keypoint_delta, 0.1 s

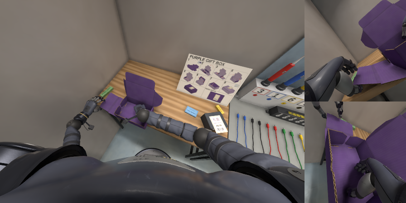R -101 705 310, 0 100 0, -39 1 92, 63, tips 15 10 125, 21 89 125, 4 88 125, -13 91 121, -28 91 109. L -375 665 383, 28 71 65, -28 71 -65, 44, tips 15 -16 125, 21 -76 126, 4 -76 126, -13 -76 122, -28 -79 109. Base. Head 5 59. Camera 723, 0 86 52, 100 0 0

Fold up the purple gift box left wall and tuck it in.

R503511497504500493499501505t501494500i500500500m500501500r500499500l500502500 L509468502505504494506496502t500503500i500496500m500496500r500496500l500497500 B500500500
